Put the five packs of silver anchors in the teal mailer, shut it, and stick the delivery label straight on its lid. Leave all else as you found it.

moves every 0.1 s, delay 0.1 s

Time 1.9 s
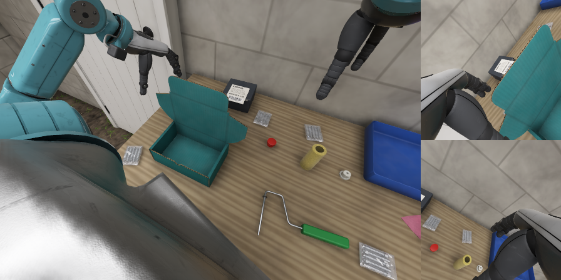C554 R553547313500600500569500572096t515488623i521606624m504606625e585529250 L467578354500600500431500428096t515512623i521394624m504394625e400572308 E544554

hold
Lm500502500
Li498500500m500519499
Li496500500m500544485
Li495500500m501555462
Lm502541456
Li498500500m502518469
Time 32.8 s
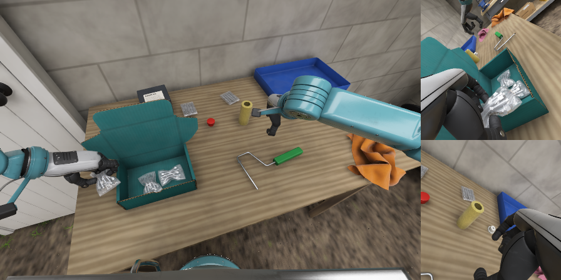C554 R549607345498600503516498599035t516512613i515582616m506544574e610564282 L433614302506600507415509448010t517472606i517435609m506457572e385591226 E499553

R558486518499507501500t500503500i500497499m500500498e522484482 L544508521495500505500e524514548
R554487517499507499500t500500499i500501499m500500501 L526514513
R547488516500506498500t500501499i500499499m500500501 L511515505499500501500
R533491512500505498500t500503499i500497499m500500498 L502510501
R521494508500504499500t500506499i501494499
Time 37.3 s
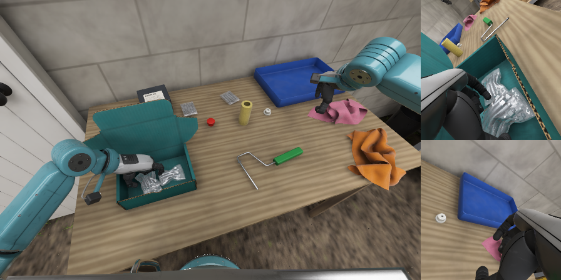C554 R584599356500600500531500595033t515513610i515581611m506543574e620556274 L452634310500600500414500449043t515493620i515413621m506457574e396600239 E499553

L504472501504497494500e500500497
L509468503508495488500
L513465505513492481500
L513465506515490478500
L510473505513491482500
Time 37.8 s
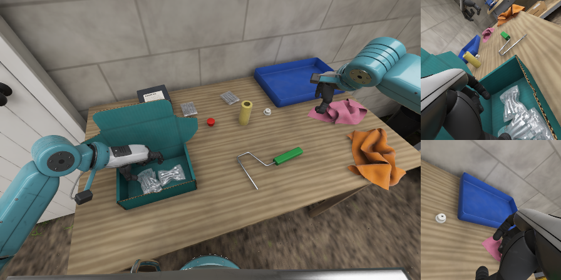C554 R584599356500600500531500595033t515513610i515581611m506543574e620556274 L456618312519597515422524443044t515493620i514412620m506457575e397602231 E499553

L507482504510493487500
L504491503506496493500
L501497501
hold
hold
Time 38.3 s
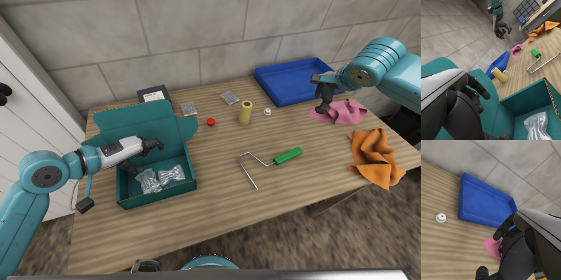C554 R584599356500600500531500595033t515513610i515581611m506543574e620556274 L459611314532590528432543441044t515493620i514412620m506457575e400604226 E499553

B500499503
B500499512
B500498526
B501497539
B501496550
B500495560
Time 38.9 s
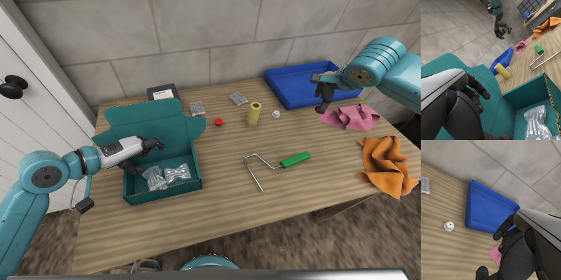C554 R584599356500600500531500595033t515513610i515581611m506543574e620556274 L459611314532590528432543441044t515493620i514412620m506457575e400604226 E499553

B500494567
R500500499 B501494572
B501494575
B501494575
B500494572
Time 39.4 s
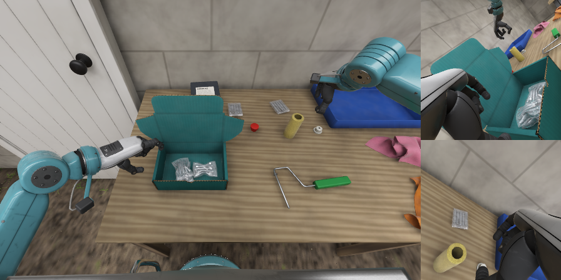C554 R584599356500600500531500595033t515513610i515581611m506543574e620556273 L459611314532590528432543441044t515493620i514412620m506457575e400604226 E499553

B500495566
B500495558
B501496549
B501497537
B500498524
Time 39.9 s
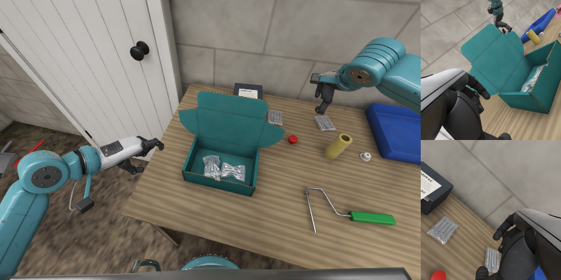C554 R584599356500600500531500595033t515513610i515581611m506543574e620556275 L459611314532590528432543441044t515493620i514412620m506457575e400604225 E499553

B500499511
hold
hold
hold
hold
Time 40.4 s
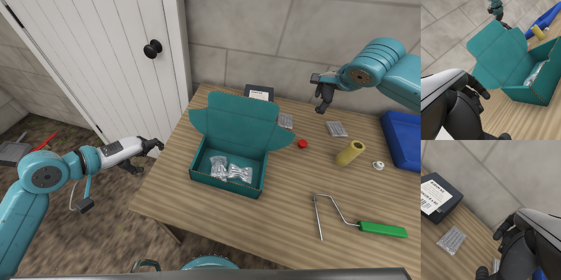C554 R584599356500600500531500595033t515513610i515581611m506543574e620556274 L459611314532590528432543441044t515493620i514412620m506457575e400604226 E499553

R498504508
R496510517500499500500
R493518530
R491523539499499500500
R489525542500498500500
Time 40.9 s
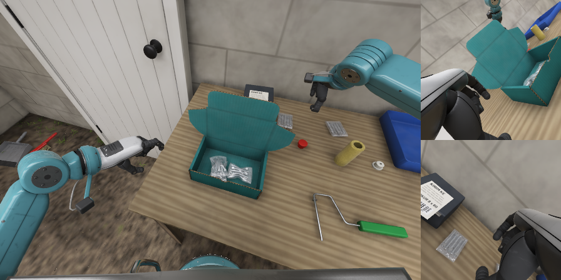C554 R582604365500600499530501595033t515513610i515581611m506543574e613559281 L459611314532590528432543441044t515493620i514412620m506457575e400604226 E499553

R488524539
R492523524
R497520510
R500513501
R500504500
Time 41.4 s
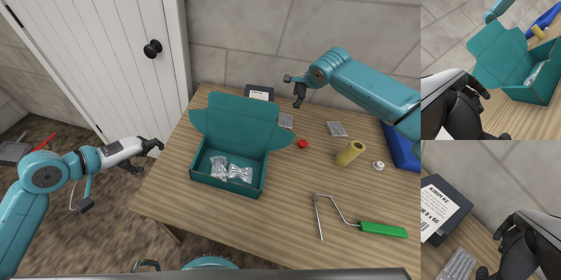C554 R578616378500600499528501596033t515513610i515581611m506543574e603564288 L459611314532590528432543441044t515493620i514412620m506457575e400604226 E499553

hold
hold
R500500500
R500505500
R500513500
R500525500
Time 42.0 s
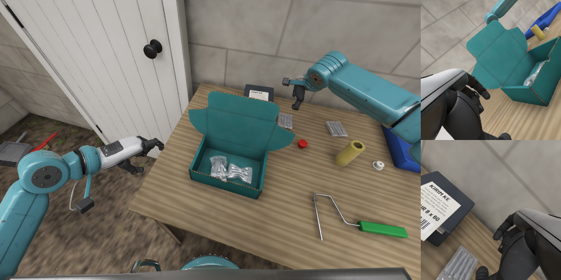C554 R578617378500600500528500596033t515513610i515581611m506543574e602565288 L459611314532590528432543441044t515493620i514412620m506457575e400604226 E499553

R500537500e492511500
R500543500e490513500
R500542500
R500536500
R500526500
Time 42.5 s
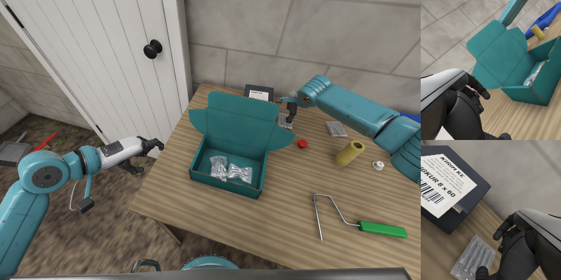C554 R578637378500600499528501596033t515513610i515581611m506543574e596572288 L459611314532590528432543441044t515493620i514412620m506457575e400604226 E499553

R500516500t501505497i501495497
R500510500t502511497i502489497
Rt502512498i502489498
R500505499t501509499i501491499
Rt500500499i500499499
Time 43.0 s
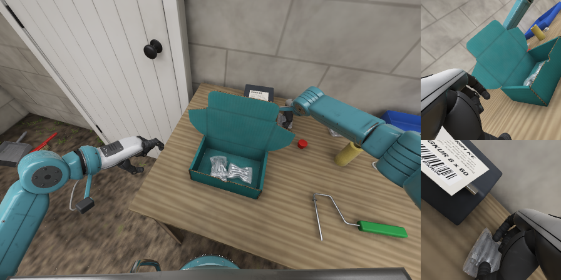C554 R578642379500600500528500596021t517521607i517572608m506543574e595574289 L459611314532590528432543441044t515493620i514412620m506457575e400604226 E499553

Rt500501499i500497498m500500498
Rt500504499i501495498m500500497
Rm500500497
Rt501506499i501495499m500500497
Ri501495499m500500497
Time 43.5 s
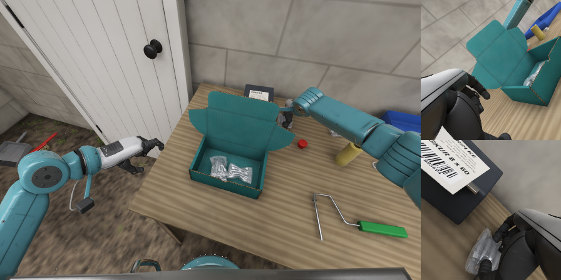C554 R578642378500600500528500596018t517523606i517569606m506543571e595574289 L459611314532590528432543441044t515493620i514412620m506457575e400604226 E499553

Rm500500497
R500496500t500505499m500500497
R500487500t500505499i500496499m500500497
R501474500t500505499i500495499m500500497
R501461499t500505499m500500497
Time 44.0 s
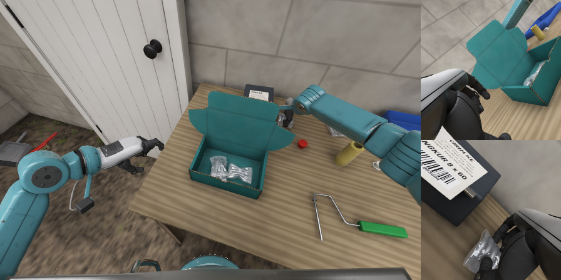C554 R578639378500600500528500596014t517526606i517567606m506544566e595573288 L459611314532590528432543441044t515493620i514412620m506457575e400604226 E499553

R500450495501498500500i501495499
R500442491501495500500t501505499m500501498e526476493
R500440482501491501500e532474486
R500443472502488503500i500497500m500501499e536476478
R501451461503483504500t500502500i500498501e541479467
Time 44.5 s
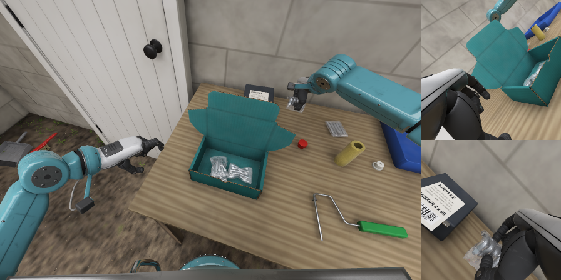C554 R578609371498600503517497598010t518529606i518564606m506545563e612561282 L459611314532590528432543441044t515493620i514412620m506457575e400604226 E499553

R502459452503478505500t500501500i500499500m500500501e542480458
R500468445503474505500m500499503e540480451
R498474442503473506500i500498500m500499504e535478448
R492479441502472506500i500498500m500499504
R486481441501471505500m500500504
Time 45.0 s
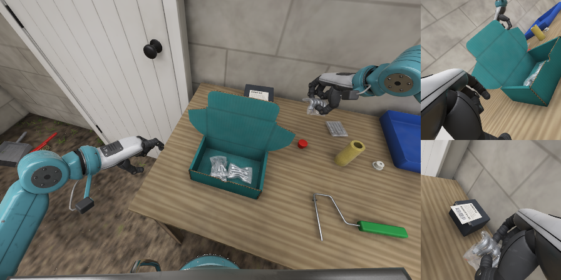C554 R577593346489599507479491597010t518529606i517564608m506544566e628552262 L459611314532590528432543441044t515493620i514412620m506457575e400604226 E499553

R477483444500472502500m500500503
R468485448499474500500m500500503
R458489454499475498500
R451493460500477496500m500500502
R444496469500480496500
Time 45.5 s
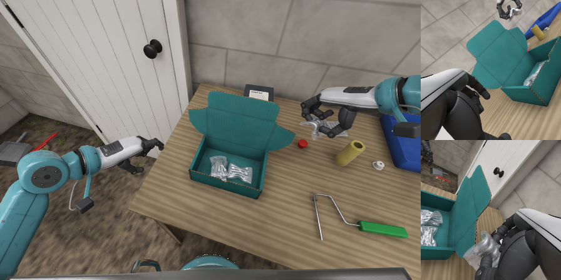C554 R561586319488599502437491577010t518529606i517564608m506543571e634545248 L459611314532590528432543441044t515493620i514412620m506457575e400604226 E499553

R440500478500484496500
R438505489501488496500m500500501e473519554
R438509497501492496500
R443516503501504496500
R452523507500517497500
